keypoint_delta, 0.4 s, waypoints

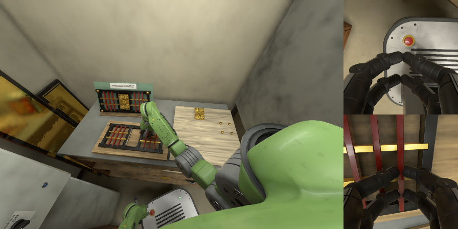R -162 681 395, -19 98 2, -98 -19 9, 1, tips 19 -8 145, 18 9 146, -18 9 146, -18 -8 145. L -192 1006 -19, 0 100 0, 92 0 38, 0, tips 18 9 146, 18 -4 146, -18 -6 146, -18 7 146. Base. Head -22 50. Camera 1498, 0 77 64, 100 0 0

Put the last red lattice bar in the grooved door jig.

R475504501540500495548508495t500524486i500462474m500462474r500536476 L500500500t500497499i500504498m500504499r500497498 B500500500
